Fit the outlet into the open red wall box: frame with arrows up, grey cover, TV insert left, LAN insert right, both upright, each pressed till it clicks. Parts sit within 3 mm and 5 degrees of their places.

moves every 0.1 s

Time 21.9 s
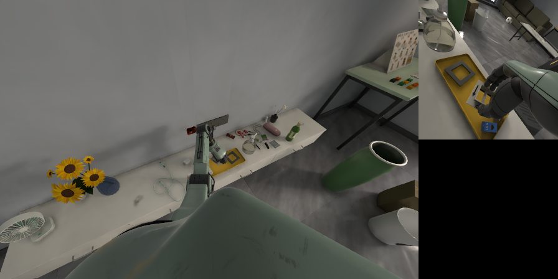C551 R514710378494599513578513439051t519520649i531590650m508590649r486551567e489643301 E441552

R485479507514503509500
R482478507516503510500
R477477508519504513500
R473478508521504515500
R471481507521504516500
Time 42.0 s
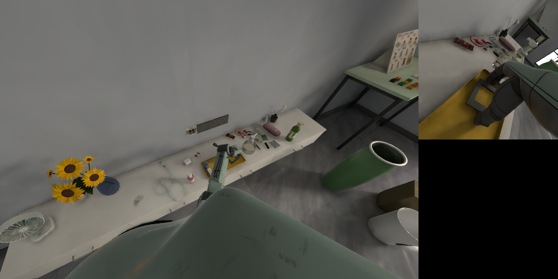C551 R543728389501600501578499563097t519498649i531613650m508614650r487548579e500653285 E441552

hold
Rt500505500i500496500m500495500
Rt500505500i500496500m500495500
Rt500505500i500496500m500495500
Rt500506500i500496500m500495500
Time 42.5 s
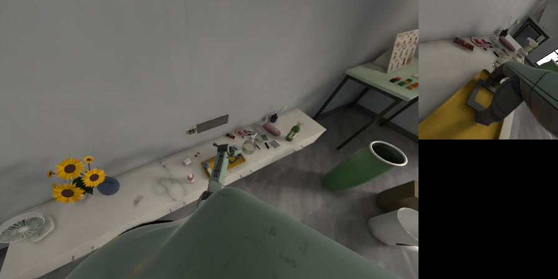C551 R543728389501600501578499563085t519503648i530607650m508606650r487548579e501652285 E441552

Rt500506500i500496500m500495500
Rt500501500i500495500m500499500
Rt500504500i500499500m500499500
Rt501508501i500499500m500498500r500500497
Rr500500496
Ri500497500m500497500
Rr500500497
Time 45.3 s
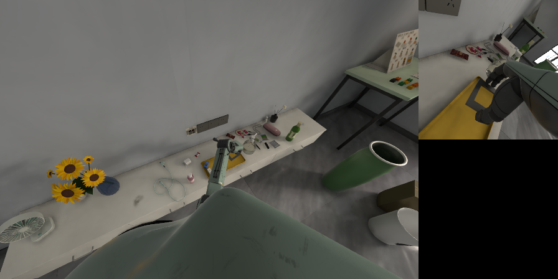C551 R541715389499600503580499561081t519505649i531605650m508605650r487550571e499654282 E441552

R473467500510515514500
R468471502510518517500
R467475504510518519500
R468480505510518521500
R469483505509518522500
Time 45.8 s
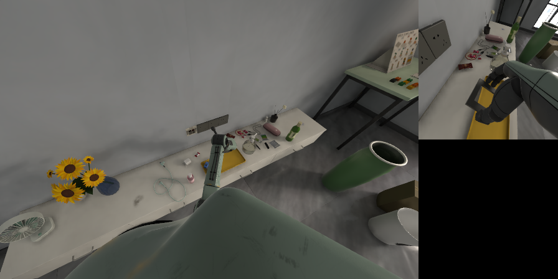C551 R524699391473592527593517534081t519505649i531605650m508605650r487550571e496656278 E441552

R469485505508517522500
R470487505508517522500
R470490505508517522500
R469492505508516522500
R469494505507516522500
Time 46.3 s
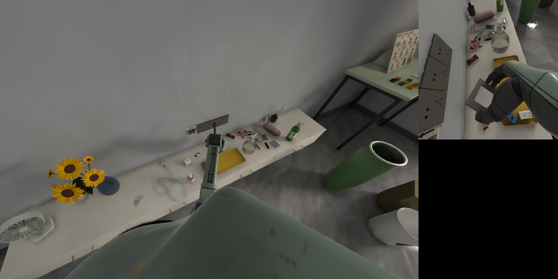C551 R504691396451567556584554507081t519505649i531605650m508605650r487550571e494658276 E441552

R470494505507517522500
R469496505507516523500
R469497504507516523500
R470496505506516523500
R469497506506515523500
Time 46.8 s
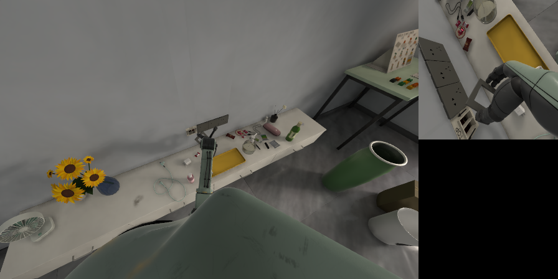C551 R487688400450537578553585493081t519505649i531605650m508605650r487550571e491660271 E441552

R470498506506515523500
R471499507505515523500
R474499507504513521500
R479499507503511518500
R486499506503508513500
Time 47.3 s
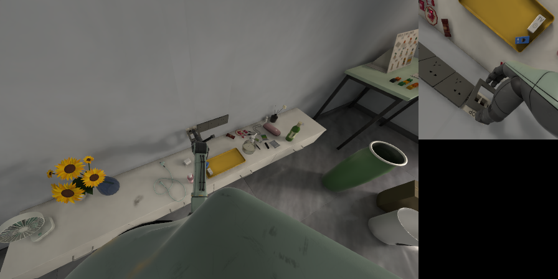C551 R474686404463513592515599492081t519505649i531605650m508605650r487550571e488661268 E441552

R491499504502505509500
R495500502501503505500
R497500502500501503500
R499500501500500501500
hold
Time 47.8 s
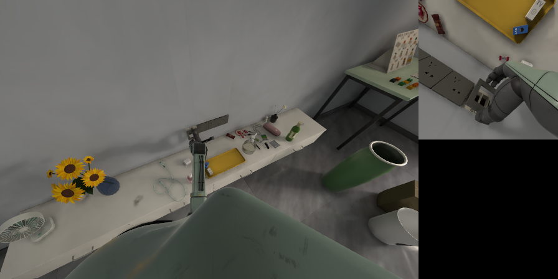C551 R472686405466509593507599493081t519505649i531605650m508605650r487550571e487661268 E441552

hold
hold
Rt501507500
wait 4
R498499505499500501500
R496499510499499501500
R495500511499499501500
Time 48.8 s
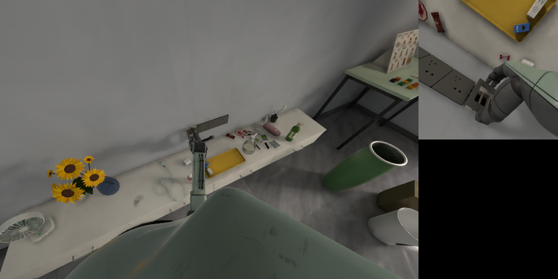C551 R471686408465510593507599492081t520505648i531605650m508605650r487550571e487660270 E441552

R496500508
R497500505
R499500504
R500500503
R501501502
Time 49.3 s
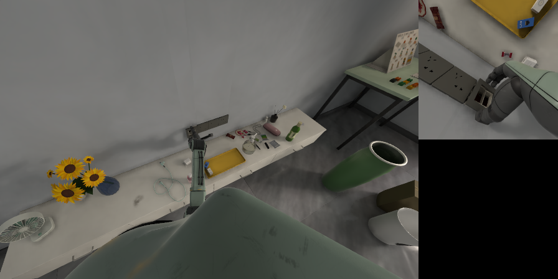C551 R470686411464510593506599492081t520505648i531605650m508605650r487550571e487659273 E441552

R501501501
R501501502501499500500
R501502503503497501500
R501502503504495502500
R500501503504495502500
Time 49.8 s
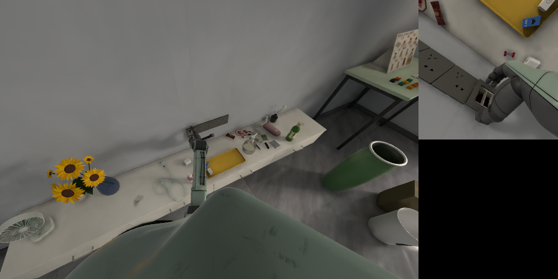C551 R470687412460506592505600496081t519505648i531605650m508605650r487550571e488659274 E441552

R499501503504496502500
R499500503
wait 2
Rt500505500m500497499
Rt500502500i500499500m500499500
Rt500499500i500501500m500501500
hold
Rt500499500i500501500m500501500
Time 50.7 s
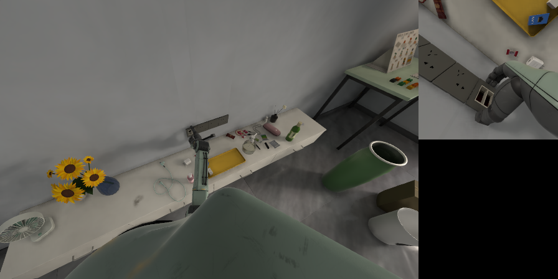C551 R470686413457502590503600499084t519504648i531606650m508606650r487550571e488658274 E441552

Rt500499500i500501500m500501500
Rt500497500i500504500m500503500
Rt500495500i500507500m500506500r500499503
Rt500496500i500505500r500499506
Rt500498500r500499506
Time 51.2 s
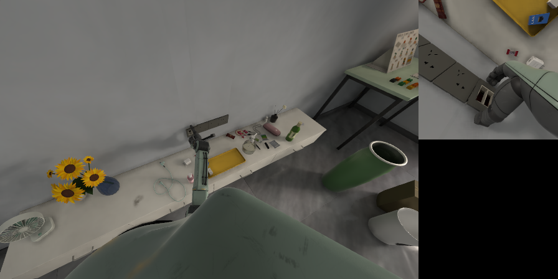C551 R470686413457502590503600499094t519499648i531613650m508612650r487549575e488658274 E441552

Rr500499505
Rt500501500r500499503
Rr500500502
hold
Rr500500501
Rt500504500i500498500m500498500
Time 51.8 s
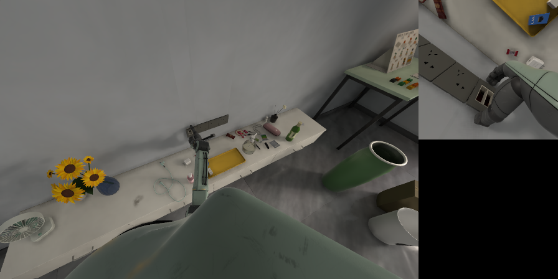C551 R470686413457502590503600499094t519500648i531613650m508613650r487549579e488658274 E441552

R502500495t500507500i500494500m500495500
R504500490t500510500i500491500m500492500
R504499491t500511500i500490500m500490500
R502499496501500501500t500511500i500490500m500489500
R500500498t500511500i500489500m500489500
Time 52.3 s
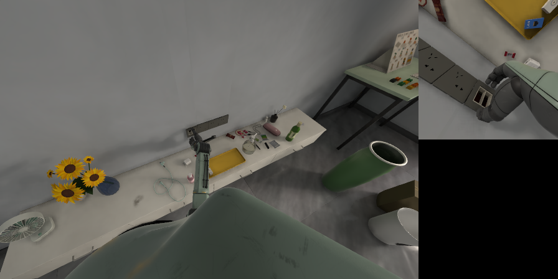C551 R471686410457502590503600499072t519511648i531602650m508603650r487548580e489660271 E441552

Rt500503500i500498500m500499500
Rt501513499i499493500m500494499r500500498
Rt500499500i500498500m500497500r499500500
Rt500501500i500496500m500495500r500500501
Rt500508499i500495499m500495499r500500499
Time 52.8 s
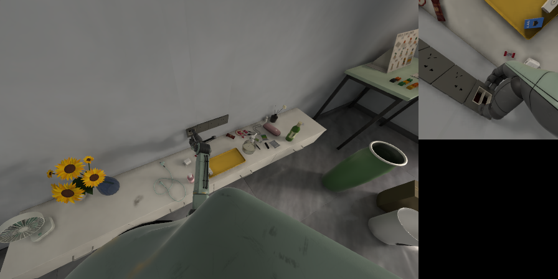C551 R471686410457501590502600500053t520520648i531592650m508593650r486548579e489660270 E441552

Rt500500501i500499500m500499500r500500501
R499500502
R498500504r500500501
R498500505t500498500
R497500505
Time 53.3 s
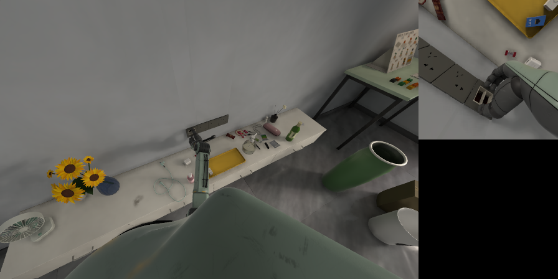C551 R470686411457501590502600500052t519521649i531591650m508591650r486548580e489659272 E441552

R497499506
R496499508
R495499511
R494499512
Ri501502500
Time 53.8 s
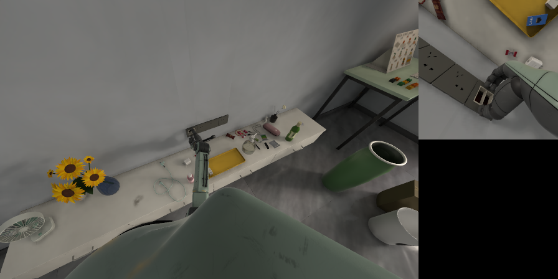C551 R470687412458500591502600500052t519519648i530590650m508591649r487548580e488659273 E441552

R494498512m501502501
Rt501502500i501502501
Ri501503501
R495498511
R496498507t501503501m500503502
R499498502
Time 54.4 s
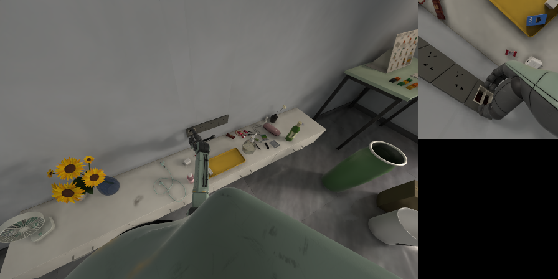C551 R470686412458500591502600501052t520521649i531592650m509592650r487548580e488659272 E441552

R504499492
R509500480499499498500i499500500
R515500472498495491500t500499500i499499500m500499500
R517500471496490484500m500498499
R517502474495487479500
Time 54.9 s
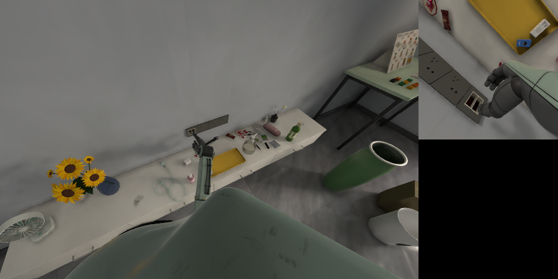C551 R476687399449513585519598497052t520521649i530592650m508592651r487548580e490662265 E441552

R516504477495486477500
R514504480495485476500
R513505480494485476500
R513506480494485476500
R513507481493485477500
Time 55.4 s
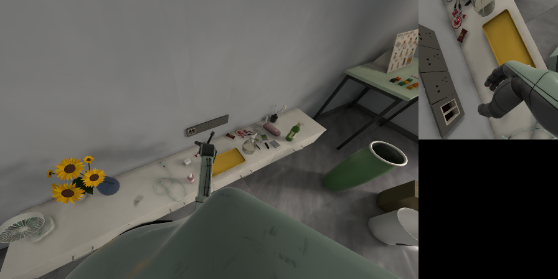C551 R484691387441546566560580499052t520521649i530592650m508591650r487548580e490662262 E441552

R513507481493485477500
R512508481493485476500
R511511481492485476500
R511512481492485477500
R511513481492484478500
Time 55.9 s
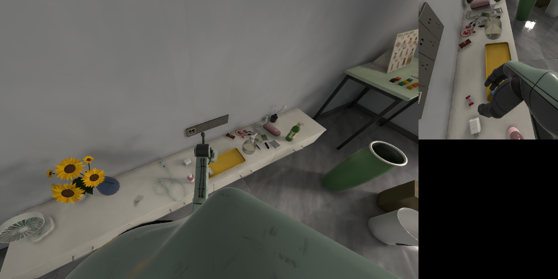C551 R491698375452577542587547512052t520521649i530592650m508591650r487548580e489662261 E441552

R511515481491484478500
R510517481491485478500
R509520481491485478500
R509521482490484479500
R508521484490484480500
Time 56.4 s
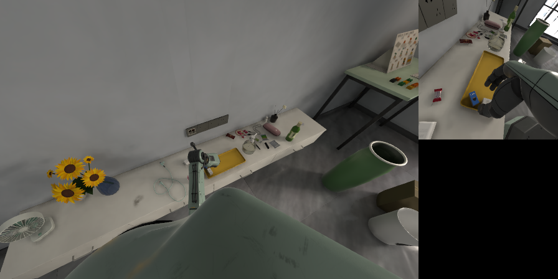C551 R498709364480597515593514535052t520521649i530592650m508591650r487548580e487664256 E441552

R507520487491486482500
R505518489492488485500
R502512493495491489500
R501508496497494493500
R501505497498497496500
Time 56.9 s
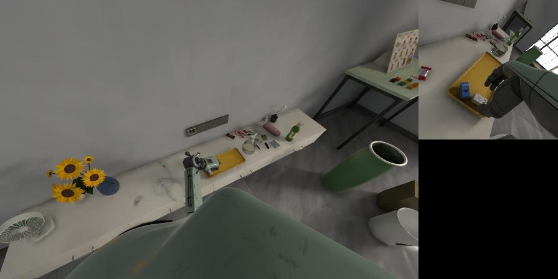C551 R500717359501600502586498550052t520521649i530592650m508591650r487548580e486664253 E441552

R500503498499498498500
hold
R500500500
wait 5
R500502501t500504500i500496500m500496500
R500504501t500506500i500494500m500494500
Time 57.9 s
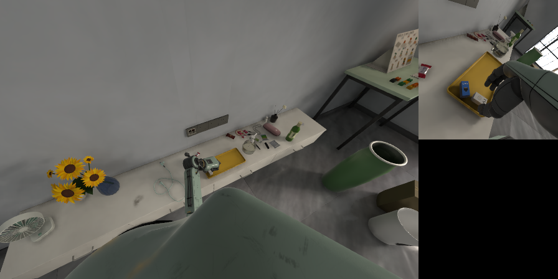C551 R500717359502600502586498551050t520522649i530591650m508591650r487548580e486664253 E441552

R500507501500502499500i500494500
R500510500500503499500t499505500i500494500m500494500
R500511500t500504499i500497499m500498499
R500512500500501500500t501515497i500492499m500493498r500500497
R501510501t500502500i500498500m500498500r500501500
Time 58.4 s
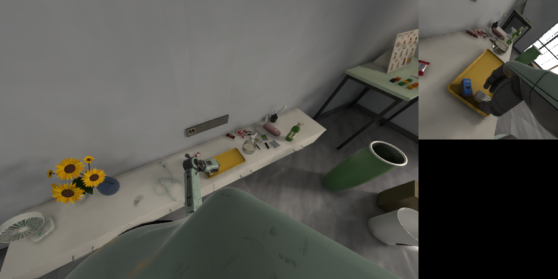C551 R501722359503600502587497549035t520530649i530583650m508583650r487548580e486664254 E441552

R501507501t500507498i500496499m500496499r500500499
R500504500t499494501i500502500m500502501r500500502
R500503500
Rm500502501r500500501
R500500500
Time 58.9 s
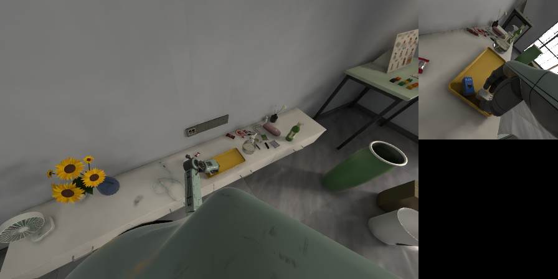C551 R501725359503600502587497549032t519531649i530582650m508582650r487548580e486664255 E441552

hold
hold
R500488500
R499477500
R499478499
R499485499
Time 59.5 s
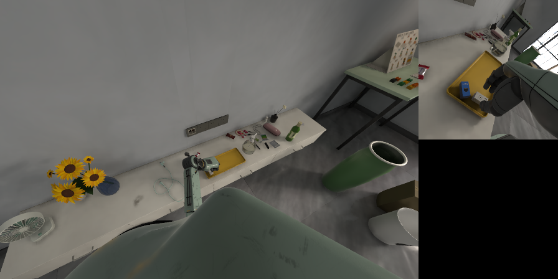C551 R500717359503600502587497549032t519530649i530582650m508582650r487549580e486664254 E441552

R500491500
R500495501
R500498500
R500499500
hold
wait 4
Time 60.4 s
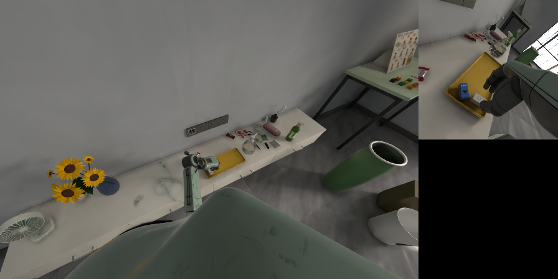C551 R500715359503600502587497549032t519530649i530582650m508582650r487549580e486664254 E441552

R501508501500499500500
R502515501
R502518500
R501517500
R500513500
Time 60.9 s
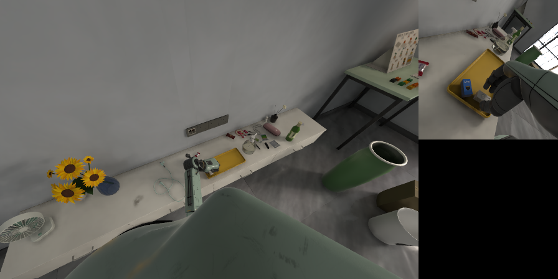C551 R501722359503600501587497549032t519530649i530582650m508582650r487549580e486664254 E441552

R500508500
R500505501
R500503500
hold
hold
hold
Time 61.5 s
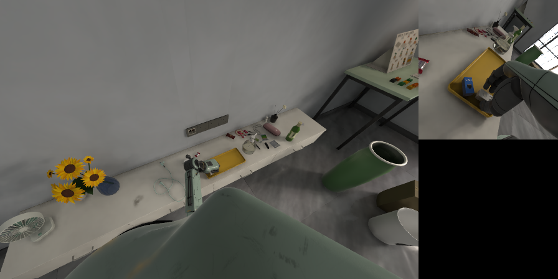C551 R501725359503600502587497549032t519530649i530582650m508582650r487549580e486664255 E441552

R499488500
R499477500
R500478500
R500485499
R500491500
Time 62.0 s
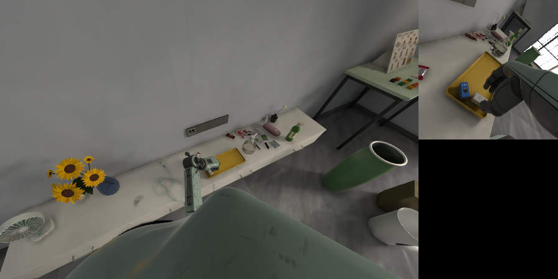C551 R501717359503600502587497549032t519530649i530582650m508582650r487549580e486664254 E441552

R500495501
R500498500
hold
hold
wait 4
R500507500
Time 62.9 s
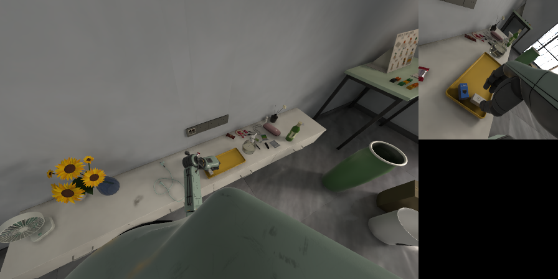C551 R501715359503600502587497549032t519530649i530582650m508582650r487549580e486664254 E441552

R500515500
R500518500500499500500
R500517500
R501513500
R501508500
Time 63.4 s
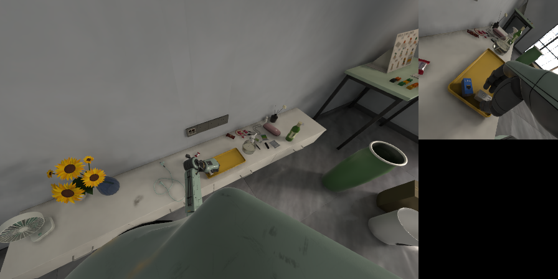C551 R501724359503600501587497550032t519530649i530582650m508582650r487549580e486664254 E441552

R500504501
R500502500
R500501500
hold
hold
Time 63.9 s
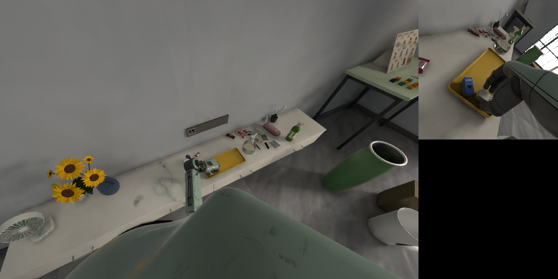C551 R501725360503600502587497550032t519530649i530582650m508582650r487549580e486664254 E441552

hold
R499488500
R499477499
R499478499
R500485499
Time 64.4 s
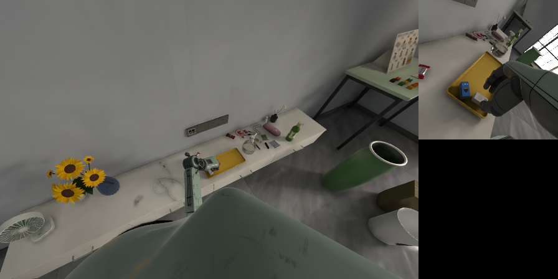C551 R501717359503600502587497550032t519530649i530582650m508582650r487549580e486664254 E441552

R500491500
R500495501
R500497501
R500499500
hold
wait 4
